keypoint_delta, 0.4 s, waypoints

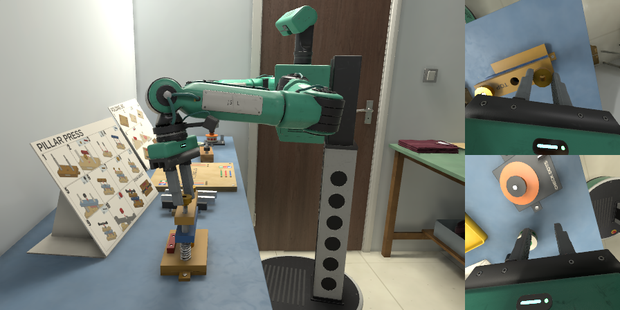R -102 312 1910, 1 100 -1, 97 -1 -26, 40. L -97 264 689, 18 98 -9, -46 0 -89, 31. Base. Camera 431, 0 24 97, 100 -2 0

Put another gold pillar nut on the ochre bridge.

R500500500 L501505500513501526485501472 B500500500
